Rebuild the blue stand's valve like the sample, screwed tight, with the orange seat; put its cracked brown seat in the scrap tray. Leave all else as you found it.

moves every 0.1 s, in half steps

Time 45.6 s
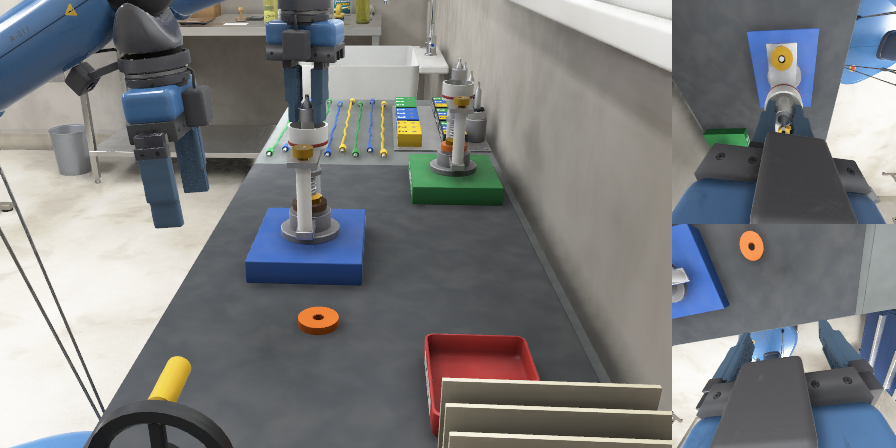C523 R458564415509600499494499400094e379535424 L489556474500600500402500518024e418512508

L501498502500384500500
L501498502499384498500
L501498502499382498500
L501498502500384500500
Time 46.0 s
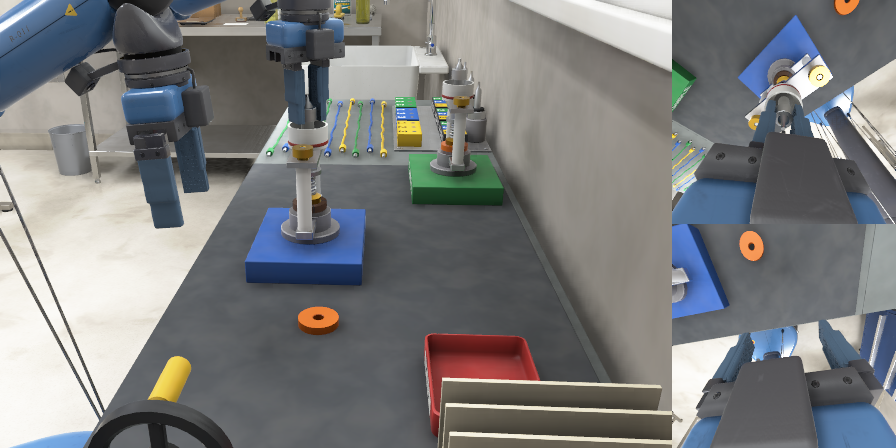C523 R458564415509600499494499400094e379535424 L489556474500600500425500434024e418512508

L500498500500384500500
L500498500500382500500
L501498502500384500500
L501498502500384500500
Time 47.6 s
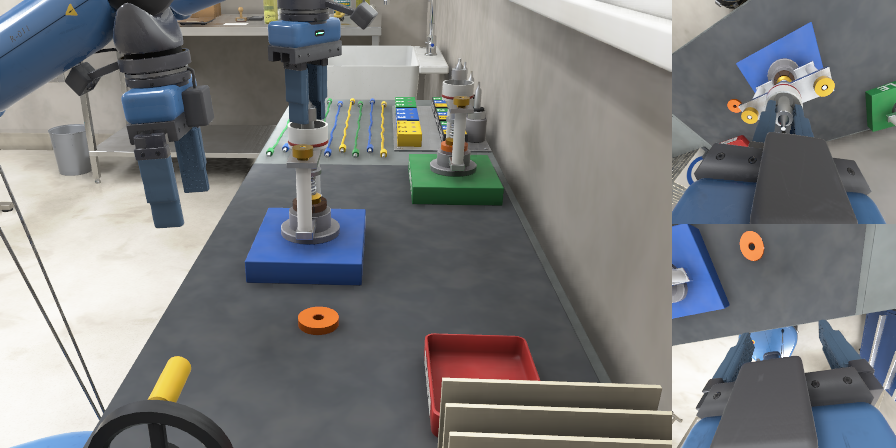C523 R458564415509600499494499400094e379535424 L489556474500600500562500578024e418512508

hold
L501500502500500500510
hold
hold
hold
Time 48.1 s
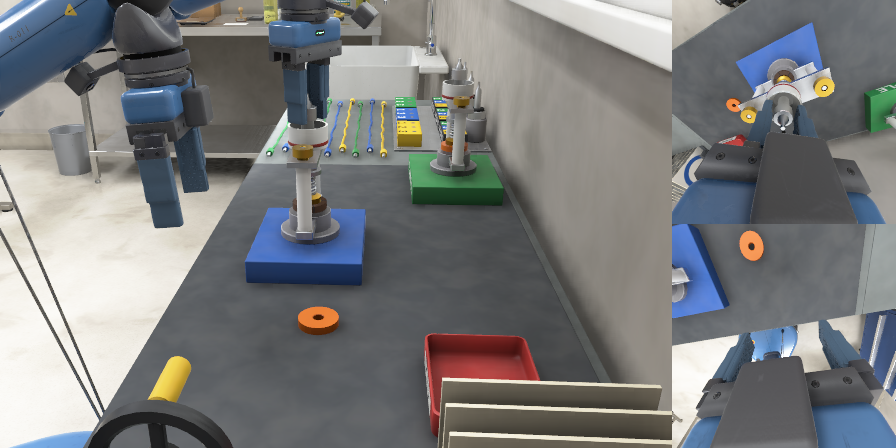C523 R458564415509600499494499400094e379535424 L489556474500600500562500579034e418512508

L500500500500508500500
L499500498500550500500
L499498498500594500500
L497498499500614500500
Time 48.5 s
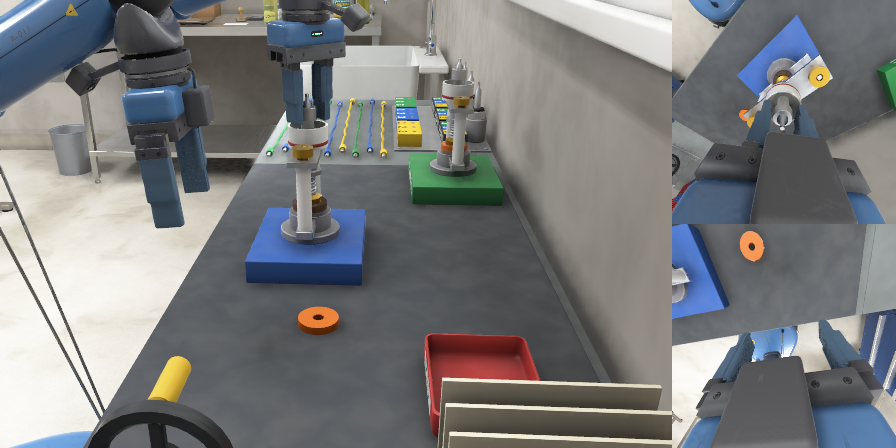C523 R458564415509600499494499400094e379535424 L489556474500600500586500550034e418512508

L497500499500616500500
L500500500500616500500
L500500500500616500500
L500500500500616500500
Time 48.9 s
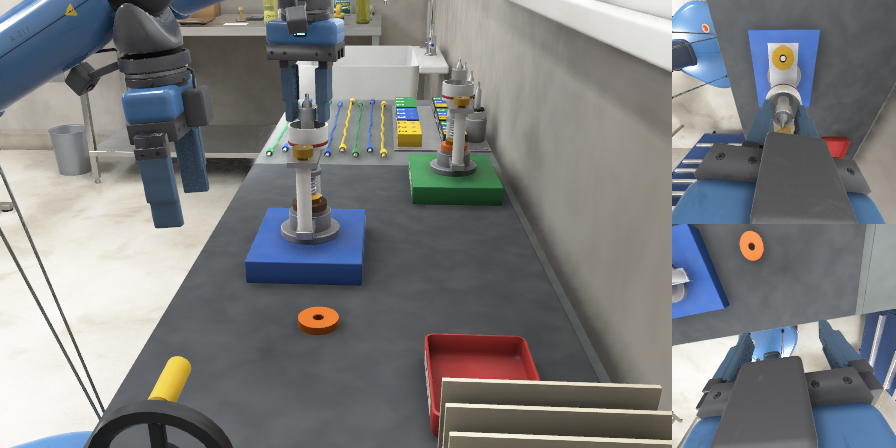C523 R458564415509600499494499400094e379535424 L489556474500600500593500464034e418512508

L500500500500616500500
L500498500500616500500
L498498501500616500500
L498498501500616500500
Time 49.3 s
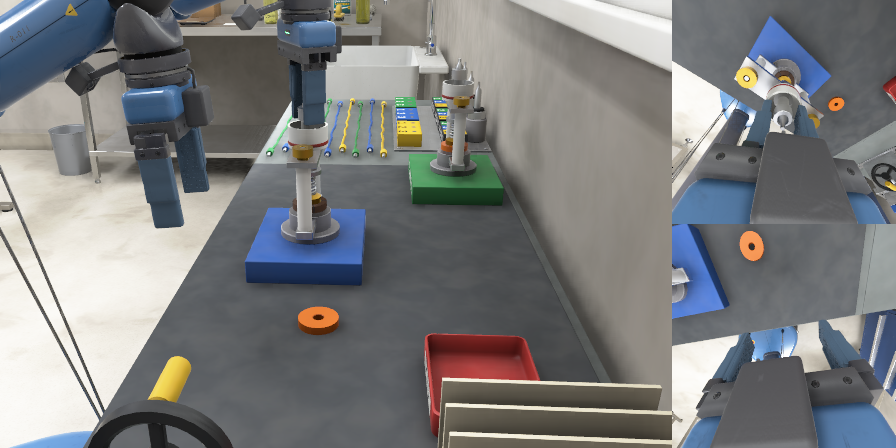C523 R458564415509600499494499400094e379535424 L489556474500600500530500405034e418512508

L500500500500616500500
L500500500500616500500
L500500500500616500500
L500500500500616500500
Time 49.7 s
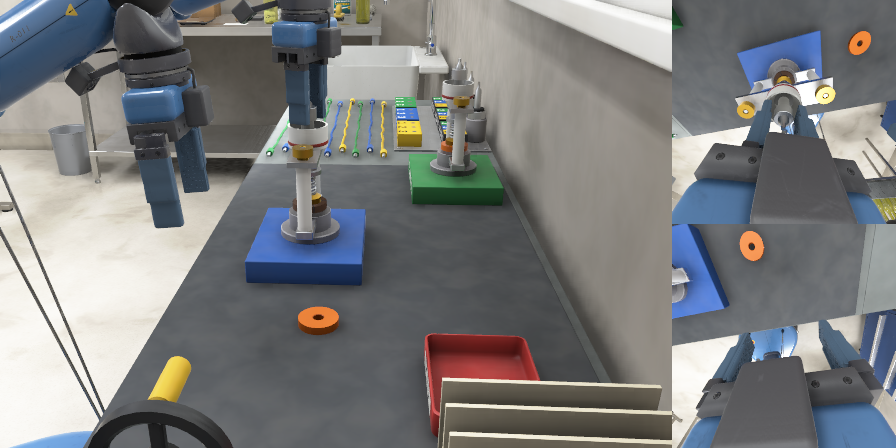C523 R458564415509600499494499400094e379535424 L489556474500600500444500417034e418512508

L500498500500616500500
L498498501502616499500
L498500501502616499500
L500500500500618500500
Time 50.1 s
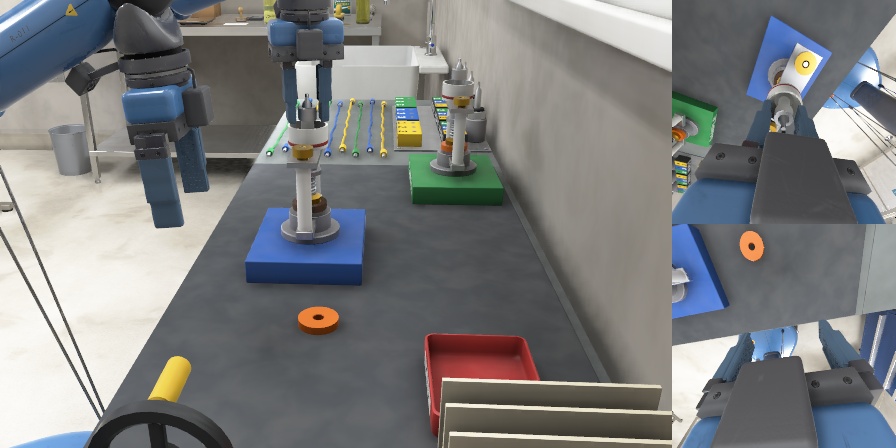C523 R458564415509600499494499400094e379535424 L489556474500600500400500492034e418512508

L500498500500616500500
L500500500500616500500
L500500500500616500500
L500498500500616500500
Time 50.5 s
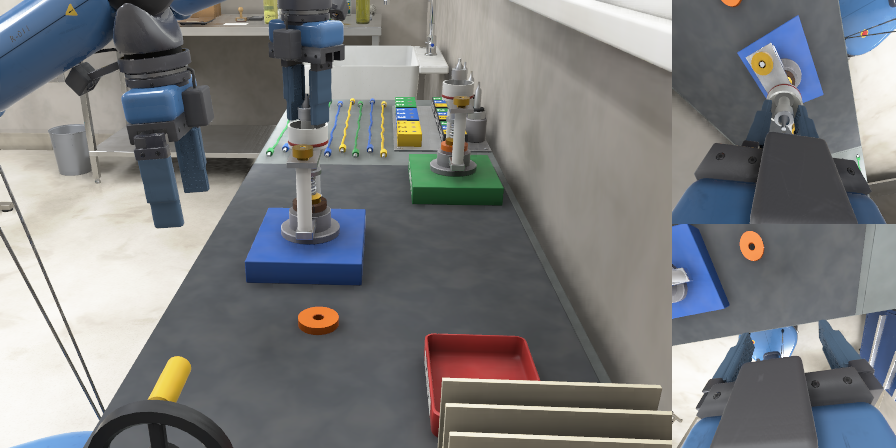C523 R458564415509600499494499400094e379535424 L489556474500600500431500573034e418512508

L498498501500616500500
L498500501500616500500
L500500500500608500500
L500500500500566500500
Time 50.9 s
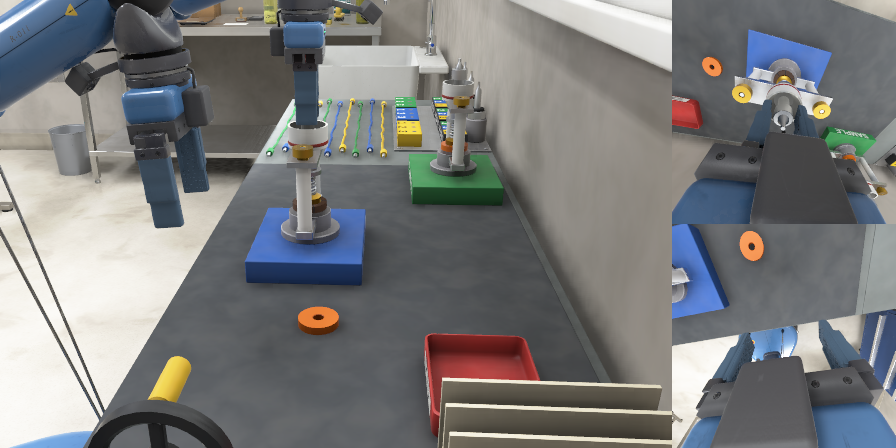C523 R458564415509600499494499400094e379535424 L489556474500600500512500599034e418512508

L500500500500522500500
hold
hold
L499498498499500498485
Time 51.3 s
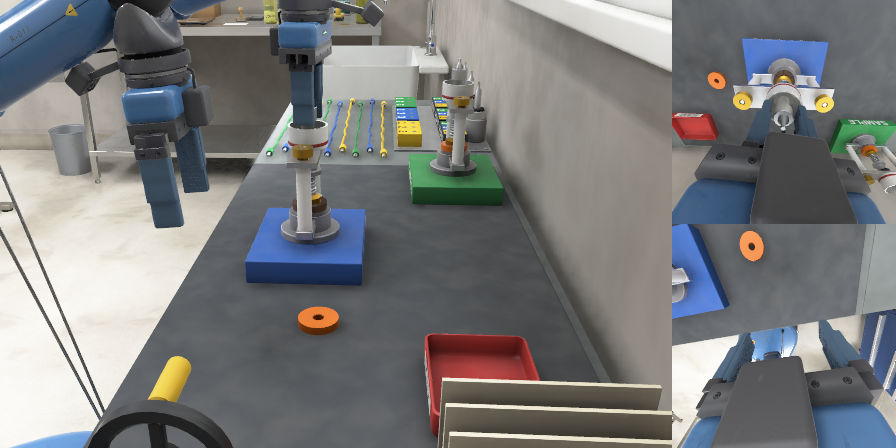C523 R458564415509600499494499400094e379535424 L489556474500600500521500598034e418512508

hold
L498500501500500500500
hold
hold
L500500500500500500492
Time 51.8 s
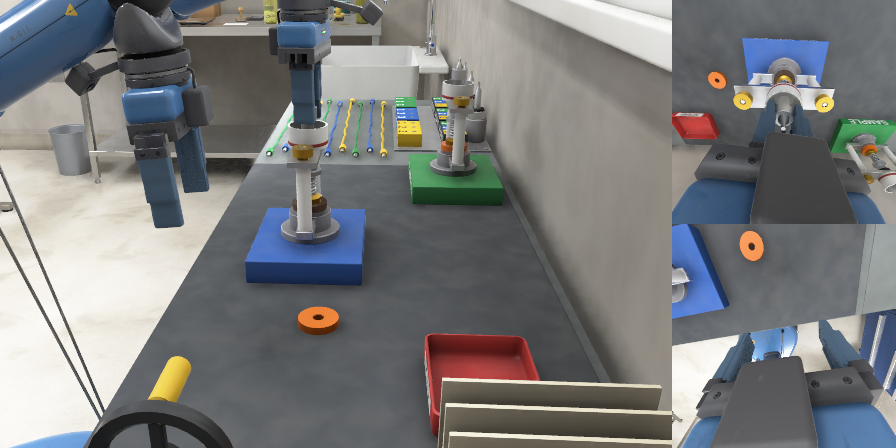C523 R458564415509600499494499400094e379535424 L489556474500600500522500598025e418513508

L500500500500492500500
L500500500500450500500
L500500500500406500500
L500500500498388501500
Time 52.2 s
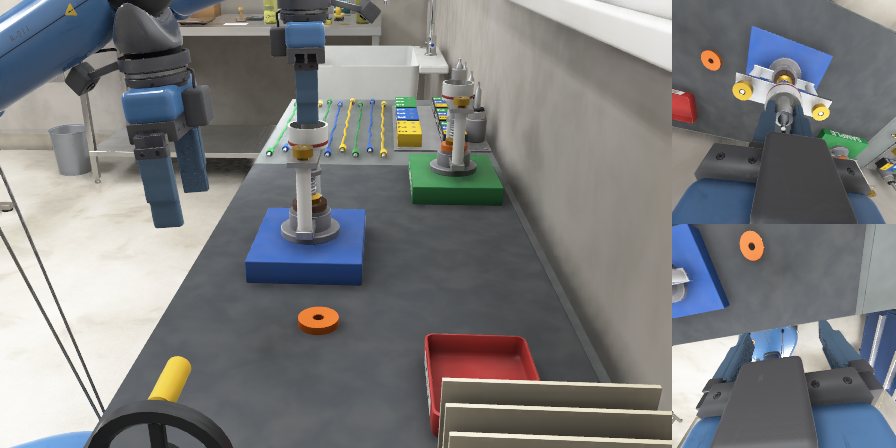C523 R458564415509600499494499400094e379535424 L489556474500600500484500599024e418513508

L500500500498384501500
L500500500498384501500
L500500500498384501500
L500500500498384501500
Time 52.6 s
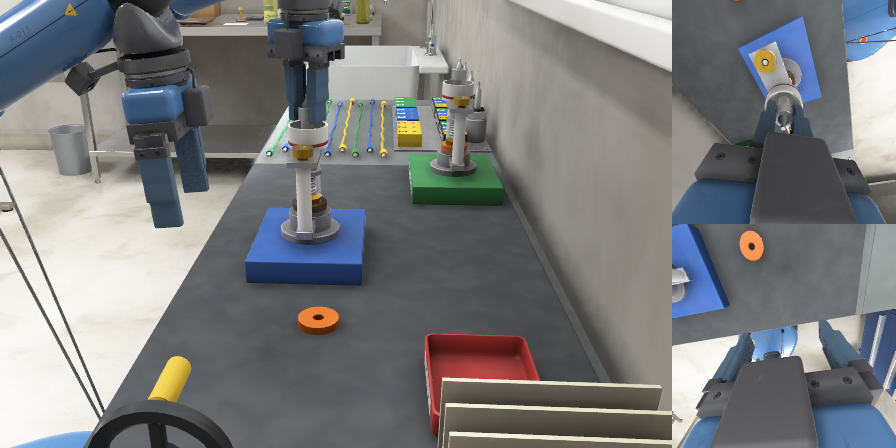C523 R458564415509600499494499400094e379535424 L489556474500600500413500550024e418512508

L500500500500384500500
L500500500500384500500
L500500500500384500500
L500500500499382498500
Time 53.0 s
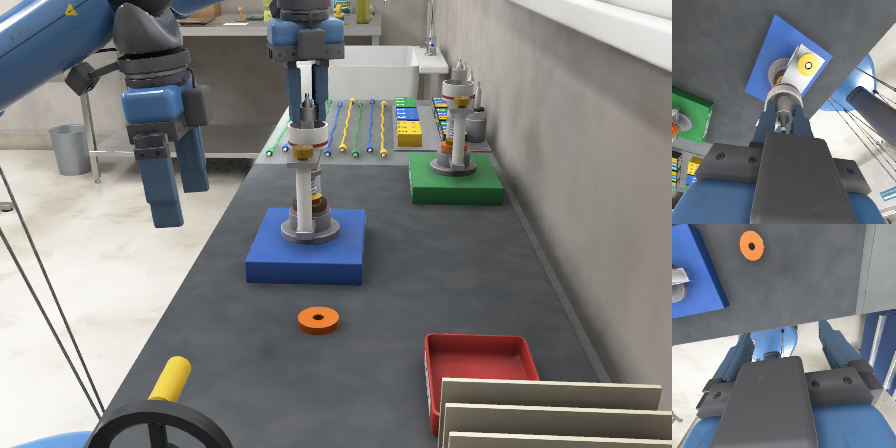C523 R458564415509600499494499400094e379535424 L489555474500600500407500463024e418512508

L502500499499382498500
L502500499500384500500
L502500499499384498500
L502500499499384498500
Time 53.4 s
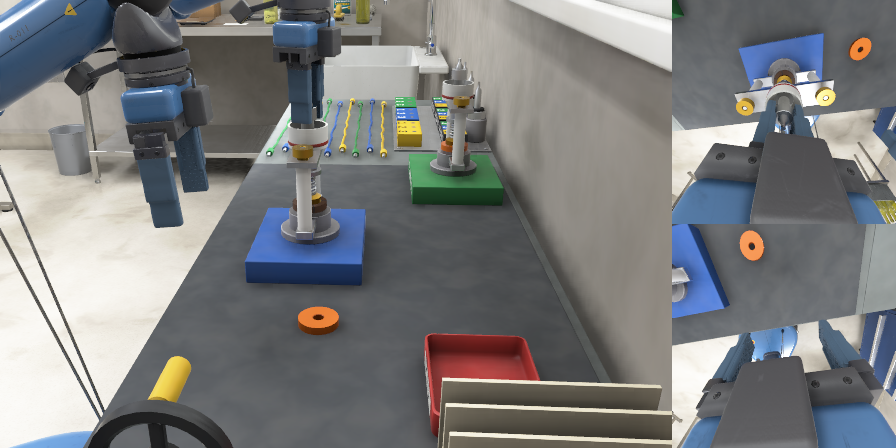C523 R458564415509600499494499400094e379535424 L489555474500600500471500404024e418512508

L502500499500384500500
L500500500500384500500
L500500500499384498500
L500500500499384498500
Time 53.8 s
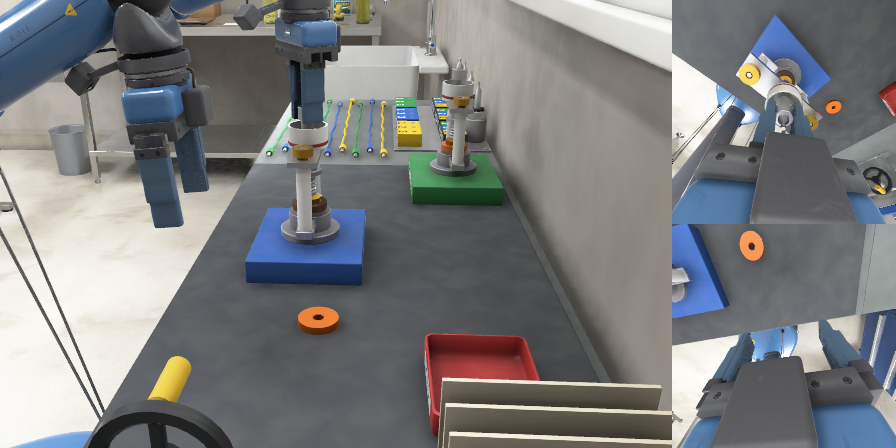C523 R458564415509600499494499400094e379535424 L489555474500600500557500418024e418512508

L500500500500384500500
L500500500500384500500
L500500500499384498500
L500500500500384500500
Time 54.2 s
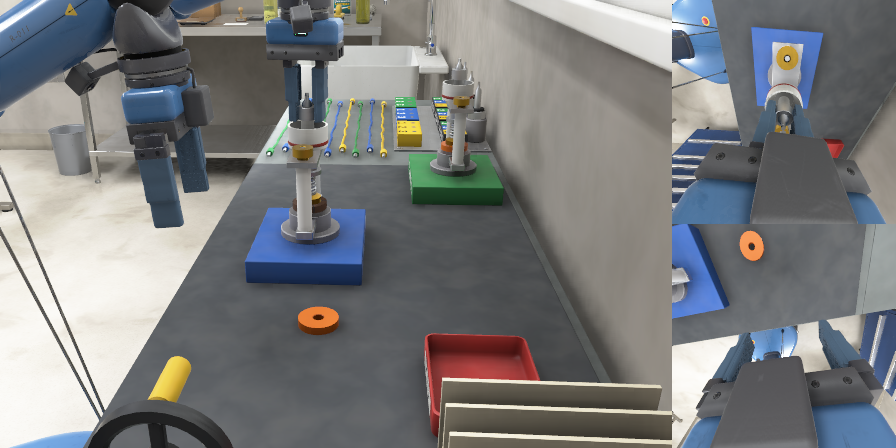C523 R458564415509600499494499400094e379535424 L489555474500600500600500493024e418512508

L500500500500384500500
L500500500500384500500
L500500500500392500500
L500500500500432500500
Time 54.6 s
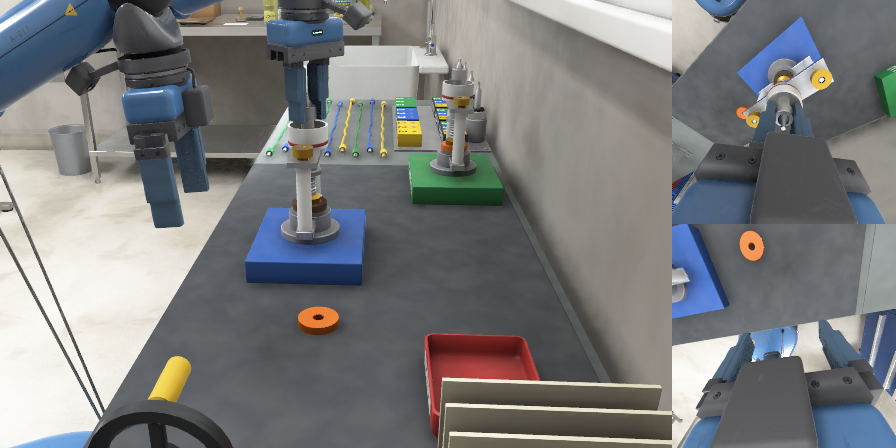C523 R458564415509600499494499400094e379535424 L489555474500600500570500572024e418512508

hold
L500500500500496500500
hold
hold
L500500500500500500510
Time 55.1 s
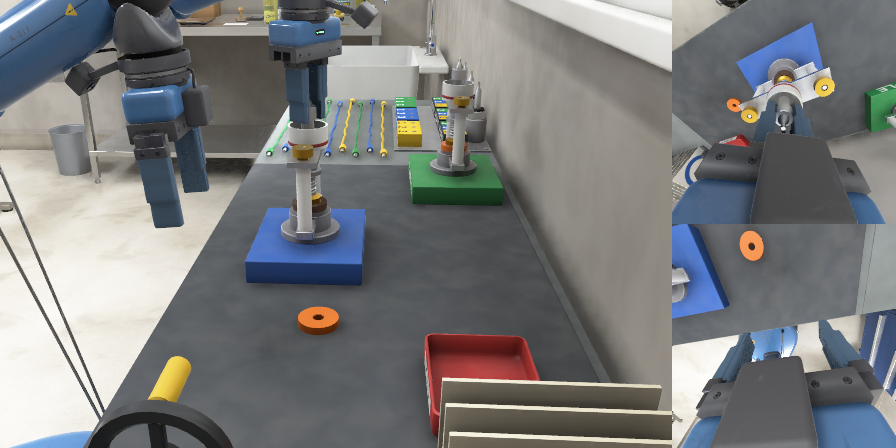C523 R458564415509600499494499400094e379535424 L489555474500600500562500579024e418512508

hold
hold
hold
L500498500500508500500
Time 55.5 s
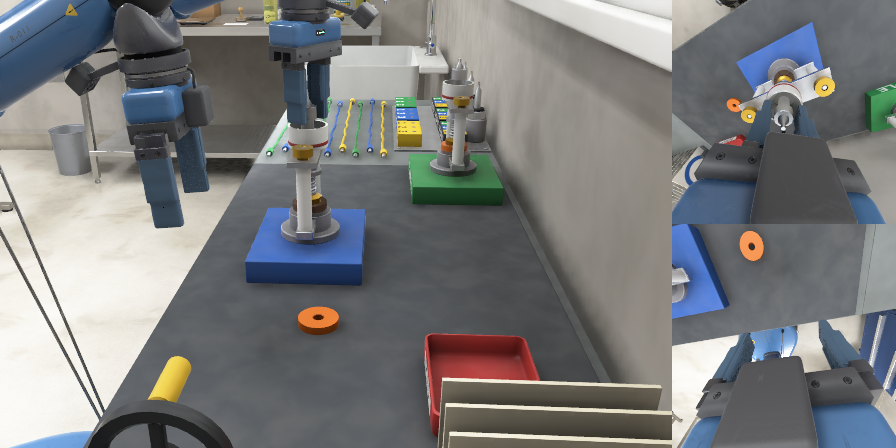C523 R458564415509600499494499400094e379535424 L489555474500600500563500578034e418512508

L500498500500550500500
L500498500500594500500
L500500500500614500500
L498500501499616498500
